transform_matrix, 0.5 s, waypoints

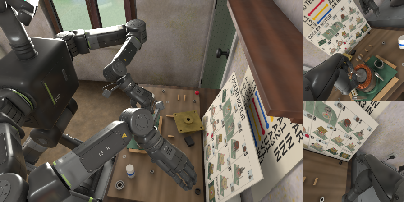R 550 -245 164, 0 0 -100, 94 -34 0, 96, tips 15 -19 119, 21 113 120, 4 113 121, -12 113 118, -27 105 101. L 411 8 117, 7 -2 -100, -97 25 -7, 4, tips 17 -33 107, 18 -58 109, 6 -45 63, -10 -43 56, -22 -42 51. Base. Camera 546 -530 744, -13 70 -70, 99 15 -3
right matrix: 0.337 0.942 0.001 0.550 0.942 -0.337 -0.002 -0.245 -0.001 0.001 -1.000 0.164; gripper: 0.096; thumb: 0.015 -0.019 0.119; index: 0.021 0.113 0.120; middle: 0.004 0.113 0.121; ring: -0.012 0.113 0.118; little: -0.027 0.105 0.101
left matrix: -0.250 -0.966 0.069 0.411 -0.968 0.249 -0.020 0.008 0.002 -0.072 -0.997 0.117; gripper: 0.004; thumb: 0.017 -0.033 0.107; index: 0.018 -0.058 0.109; middle: 0.006 -0.045 0.063; ring: -0.010 -0.043 0.056; little: -0.022 -0.042 0.051
base: 0.000 0.000 0.000

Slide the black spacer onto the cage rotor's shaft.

right matrix: 0.337 0.942 0.001 0.550 0.942 -0.337 -0.002 -0.245 -0.002 0.002 -1.000 0.164; middle: 0.004 0.113 0.122; ring: -0.013 0.113 0.118; little: -0.028 0.109 0.099
left matrix: -0.249 -0.966 0.070 0.411 -0.968 0.248 -0.020 0.008 0.002 -0.073 -0.997 0.120; gripper: 0.012; thumb: 0.017 -0.028 0.106; index: 0.017 -0.067 0.108; middle: 0.006 -0.044 0.073; ring: -0.010 -0.041 0.063; little: -0.021 -0.040 0.056
